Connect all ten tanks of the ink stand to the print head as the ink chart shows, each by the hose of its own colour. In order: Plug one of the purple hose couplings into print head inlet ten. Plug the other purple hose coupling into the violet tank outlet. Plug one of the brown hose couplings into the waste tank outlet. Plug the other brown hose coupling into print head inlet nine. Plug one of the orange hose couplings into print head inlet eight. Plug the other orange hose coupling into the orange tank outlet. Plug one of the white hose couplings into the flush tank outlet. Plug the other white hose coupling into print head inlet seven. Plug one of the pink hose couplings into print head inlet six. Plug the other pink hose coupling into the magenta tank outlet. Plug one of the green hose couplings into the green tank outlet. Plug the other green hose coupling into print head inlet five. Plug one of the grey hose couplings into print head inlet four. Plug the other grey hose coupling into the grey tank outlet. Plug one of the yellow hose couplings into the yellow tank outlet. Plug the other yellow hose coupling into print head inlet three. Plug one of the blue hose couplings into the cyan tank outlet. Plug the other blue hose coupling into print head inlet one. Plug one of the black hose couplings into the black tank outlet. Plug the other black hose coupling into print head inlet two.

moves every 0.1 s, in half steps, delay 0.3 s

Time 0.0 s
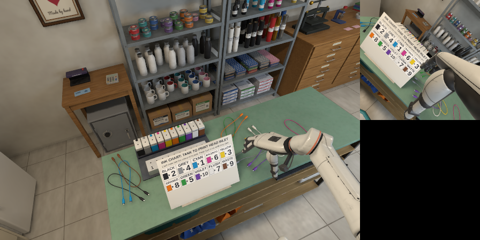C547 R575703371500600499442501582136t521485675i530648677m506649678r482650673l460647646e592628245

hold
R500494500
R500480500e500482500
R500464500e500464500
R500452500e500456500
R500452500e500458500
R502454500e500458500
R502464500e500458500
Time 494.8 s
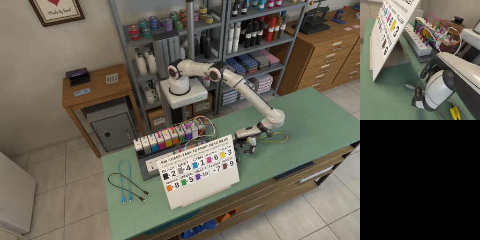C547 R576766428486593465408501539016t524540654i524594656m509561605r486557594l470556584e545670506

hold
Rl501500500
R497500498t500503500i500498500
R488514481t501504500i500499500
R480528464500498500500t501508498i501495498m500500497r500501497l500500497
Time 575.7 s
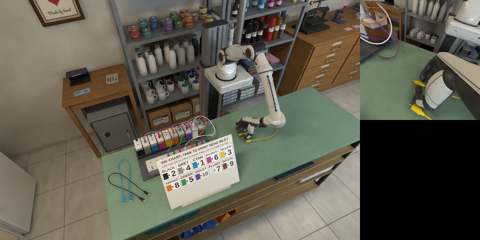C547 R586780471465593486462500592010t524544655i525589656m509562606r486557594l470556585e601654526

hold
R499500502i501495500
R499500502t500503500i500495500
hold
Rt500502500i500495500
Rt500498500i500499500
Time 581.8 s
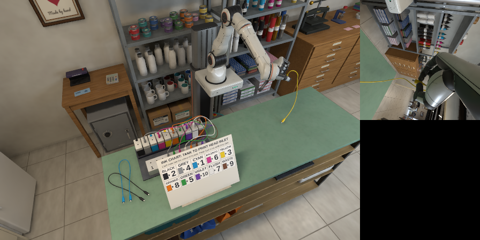C547 R652693512586550509490500600000t525553654i527580656m509564589r485561579l469559573e568615562

B500433500
B500432500
B500429500
B499427500
B499427500
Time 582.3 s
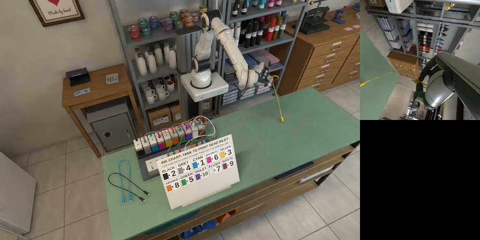C547 R620693500586550509490500600000t525553654i527580656m509564589r485561579l469559573e537615551

B500427501
B500428500
B500428500
B500428500
B500431500
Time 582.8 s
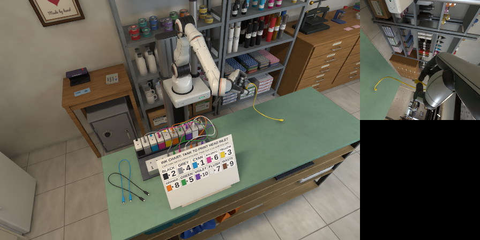C547 R583693486586550509490500599000t525553654i527580656m509564589r485561579l469559573e501615536

B499434500
B499437500
B500440500
B500445500
B500448501
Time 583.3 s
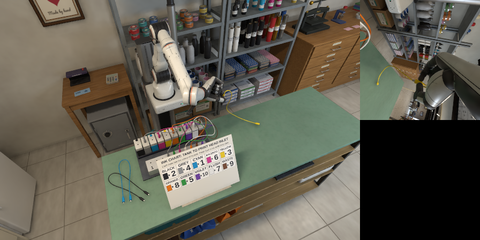C547 R549693472586550509490500600000t525553654i527580656m509564589r485561579l469559573e465615523

B500454500
B500459500
B499466500
B499471500
B500477500
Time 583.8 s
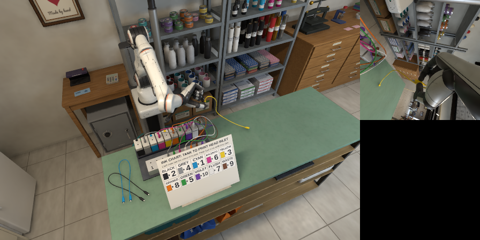C547 R522693462586550509490500600000t525553654i527580656m509564589r485561579l469559573e438615512

B500484500
Rt505522488 B500490500
hold
hold
hold
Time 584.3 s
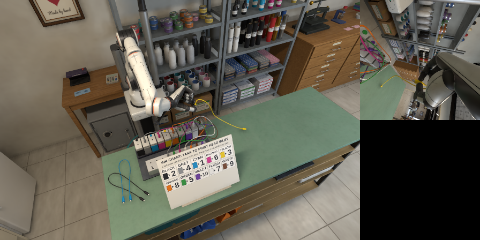C547 R510693458586550509490500599000t525553654i527580656m509564589r485561579l469559573e424615507

hold
hold
hold
hold
hold
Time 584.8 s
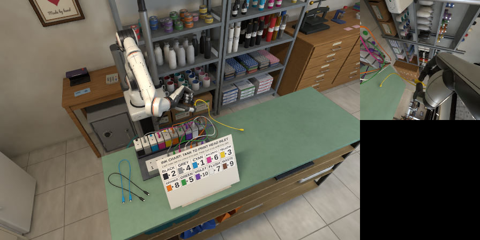C547 R510693458586550509490500599000t526553654i527580656m509564589r485561579l469559573e423615507

hold
hold
hold
hold
hold
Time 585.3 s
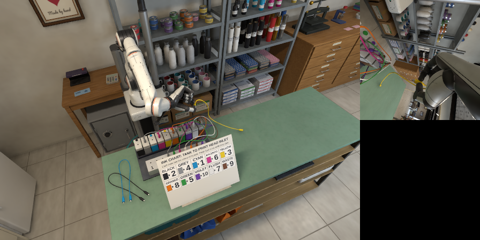C547 R510693458586550509490500599000t526553654i527579656m509564589r485561579l469559573e423615507

hold
hold
R486506500
R471512498
R456520499499500502500
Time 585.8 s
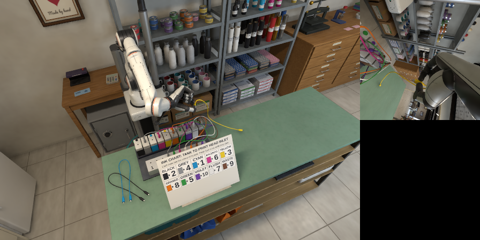C547 R510693458586550509490500599000t526553654i527579656m509564589r485561579l469559573e423615507

R447524498500498504500
R438530497500498504500
R430536494500498507500
R427540497500496507500
R427542497499496509500
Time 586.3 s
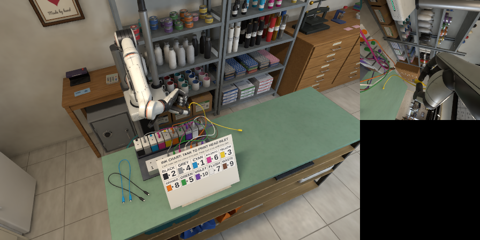C547 R500698457585552509490500599000t526553654i527579656m509564589r485561579l469559573e421615507

R427542497499496509500
R425544500499496509500
R430550503499498509500
R437554506499498509500
R449554506499498509500
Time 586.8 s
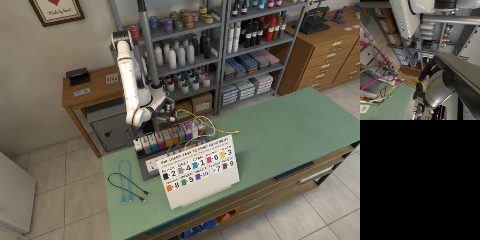C547 R480709456582556511487500599000t526553654i527580656m509564589r485561579l469559573e418616504

R462548500499498506500
R473542497
R480534497500498504500
R491518499
hold
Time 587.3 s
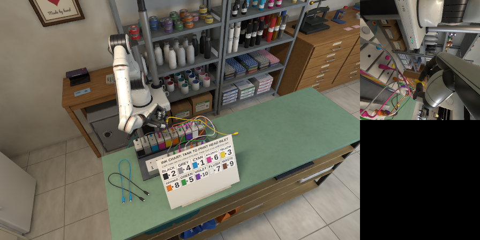C547 R466724456579560512485500599000t526553654i527580656m509564589r485561579l469559573e415618499

R499498502
hold
hold
hold
R499514502499500497500
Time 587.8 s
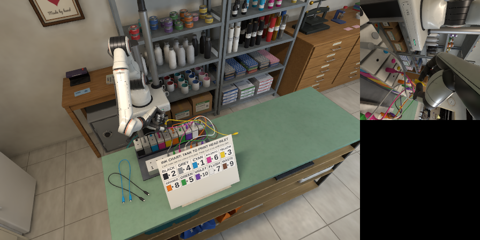C547 R465727456578561512485500599000t526553654i527580656m509564589r485561579l469559573e415619496

R502528501501502494500
R502540501504502490500
R502546501504502490500
R502548501503502492500t502523488i504478487
R501546503503500492500
R499536502
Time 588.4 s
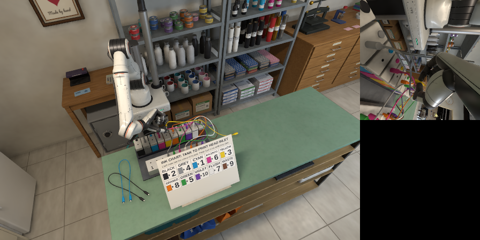C547 R465732456580558512485499599000t526553654i527580656m509564589r485561579l469559573e415621492

R499524502499502497500
R499516502
R499512502
R499508502
R499506502
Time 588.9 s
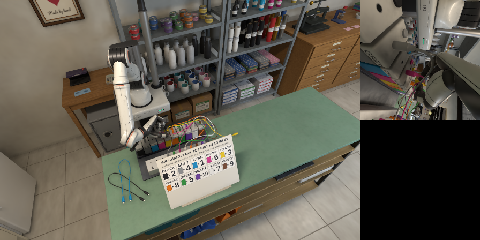C547 R466743456584553513486498599000t525553654i526579656m509564589r485561579l469559573e415627483

R496504502
R493502500
R489502498
R487502499
R485502498
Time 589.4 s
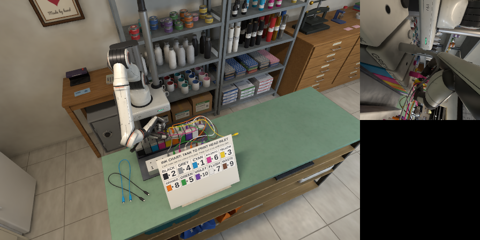C547 R466745456584553512487498599000t524553654i526580656m509564589r485561579l469559573e415628482

R482502496t504524487i505477486
hold
R493504500
Rt505524486i506475484
R496504500
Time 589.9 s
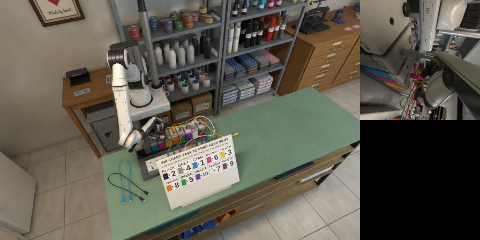C547 R463745455584553512487498599000t523554655i526580657m509564589r485561579l469559573e414628481

R496504500
hold
hold
R496506500
R496510500
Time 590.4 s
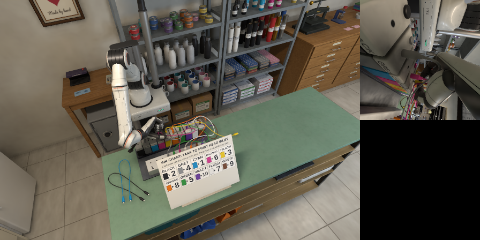C547 R463746455584553512487498599000t523554655i526580658m509564589r485561579l469559573e413628481

R496512500
R496512500
R496514500
R497514501
R498516499
R498514499
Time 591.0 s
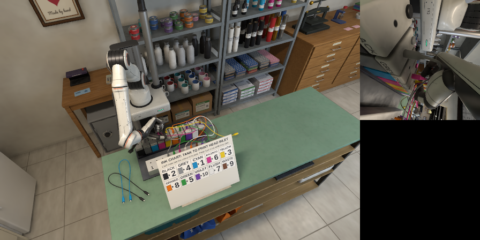C547 R463747455584553512487498599000t522554655i526581658m509564589r485561579l469559573e414629480

hold
hold
R498504499t506521488i505478486m500500501r500500501
R497496501t504507495i502491493m500498507r501497504l501498505
R497494501t502491501i499507498m500501510r500497509l502497510
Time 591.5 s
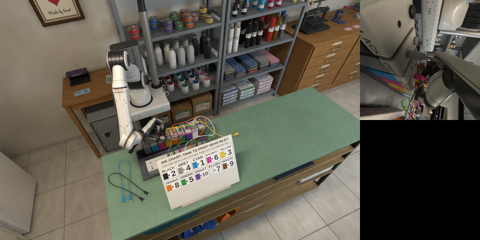C547 R463748455584553512487498599000t522554654i526581658m509564589r485561579l469559573e414629480

R494490499t501485502i498513499m500498514r500498507l501498507
R487480499t500483503i498515500m500499512r500499505l500499503
R481472500t500490500i499509501r500500503l500500503
R481460500t500498498i500502500m500500504r500500503l501499504
R484446499m500500501r500500503l500500502
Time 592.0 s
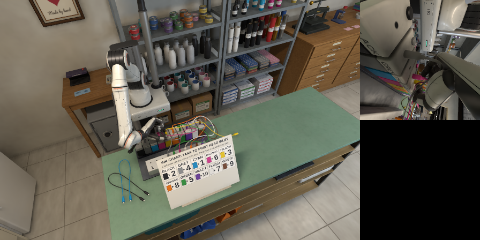C547 R462746455584553512487498599011t524544656i525589656m509562601r486558588l470556581e413629480

R487424501t500502499m500500499r500500503l500500502
R490406501i500499500r500500503
R490398501r500500502
R493396500
R497412501
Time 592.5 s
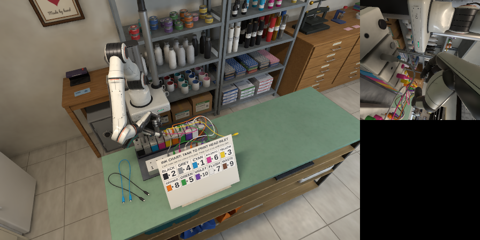C547 R458731454584553512487499599018t524539654i524594656m509562606r486557592l469556584e411623488

R502436501
R502466501
R502488501
hold
hold
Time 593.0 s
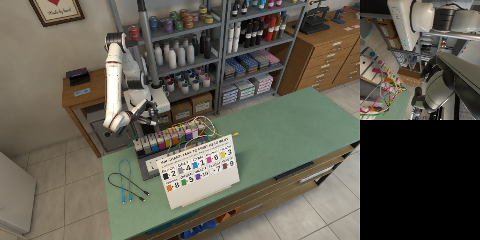C547 R457709454584554512487499599017t524540654i524594656m509562605r486557594l469556585e411616502

B500499500
B500490499
B499475499
B499460498
B498452497
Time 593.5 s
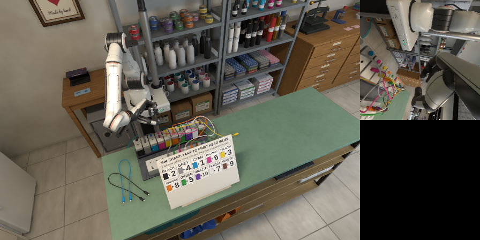C547 R457708454584553512487498599017t524540654i524594656m509562605r486557594l469556585e411616502

B498453497
B499463498
B500479499
hold
hold
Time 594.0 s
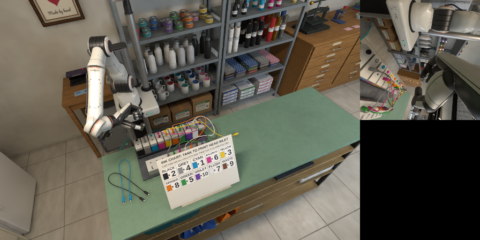C547 R434708446584553512487498599017t524540654i524594656m509562605r486557594l469556585e391616495

hold
hold
hold
hold
hold
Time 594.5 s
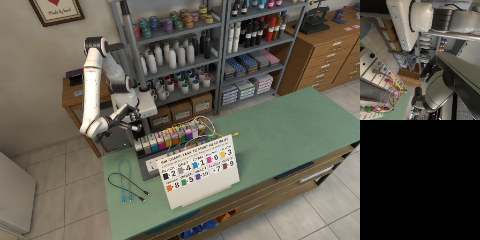C547 R432708445584553512487498599017t524540654i524594656m509562605r486557594l469556585e387616493

R523500505497496501500
R547500508495492501500
R565498509487478506500
R569496509476464509500
R571496511471458508500
R568496511469458509500
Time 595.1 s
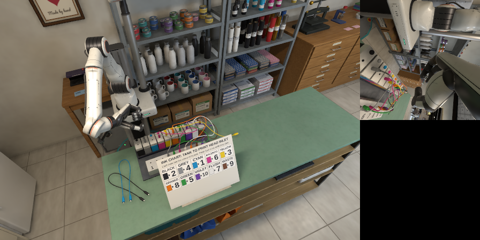C547 R437709446584553513484500599017t524540654i524594656m509562605r486557594l469556585e388616493

R568494508467458508500
R566494510468458506500
R566496510466458505500
R565496512466460502500
R564494514466460502500
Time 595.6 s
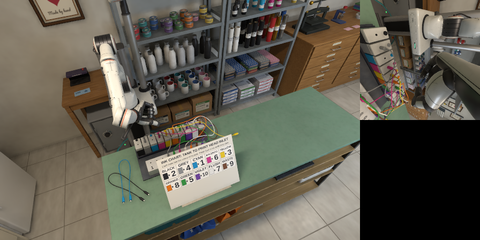C547 R455709449571565527448521583017t524540654i524594656m509562605r486557594l469556585e398616496

R564494514466460502500
R567496513466460502500
R564496514465462500500
R564496514466462498500
R564496514466460498500
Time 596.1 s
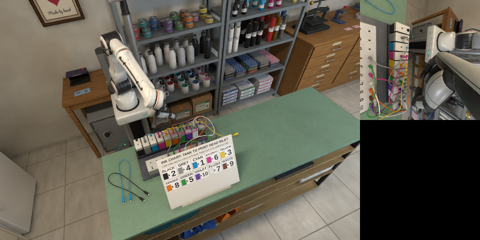C547 R473709452556577531420539546017t524540654i524594656m509562605r486557594l469556585e406615502

R566498515464460497500
R565498516465462495500
R567496517465460495500
R566498515465460495500
R568500516466460494500
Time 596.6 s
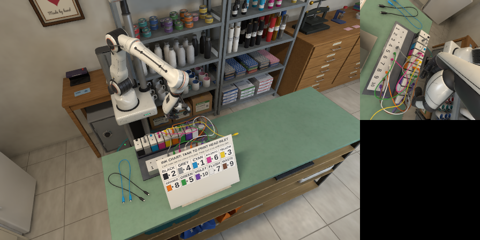C547 R491709455545586524411546499017t524540654i524594656m509562605r486557594l469556585e411615508

R571500515466460494500
R572500516466460494500
R574500517467458492500
R577500516467458489500
R577500516467458489500
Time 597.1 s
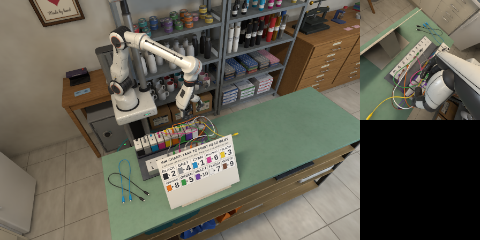C547 R510709459541590513423542452017t524540654i524594656m509562605r486557594l469556585e415615514

R581500517469458490500
R587502518471456489500
R590510518471456489500
R591522516473456491500
R589548515475456494500
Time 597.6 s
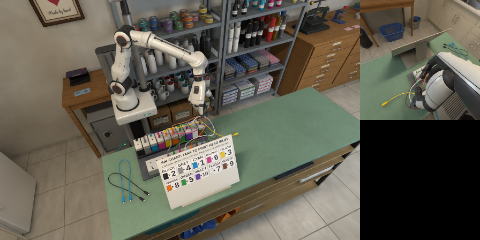C547 R533710463544590503453526416017t524540654i524594656m509562605r486557594l469556585e420616518

R578576510478456498500
R549602504485458502500
R522618499489464507500
R505622496492470509500
R504622498495474509500
